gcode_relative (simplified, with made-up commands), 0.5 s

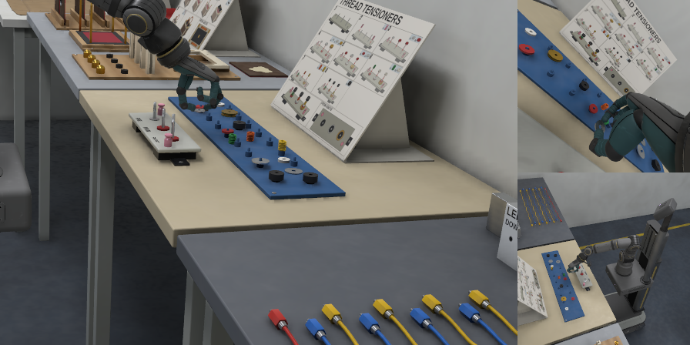R 496 -6 62, 5 0 -100, 99 -9 5, 7, tips 15 24 91, 15 52 92, 6 37 55. Base. Camera 35 -1536 470, 34 89 -31, 94 -33 8

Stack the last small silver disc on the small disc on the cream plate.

G91 G1 X-51.3 Y56.8 Z7.7 A0.0 B0.0 C0.0 S0.0
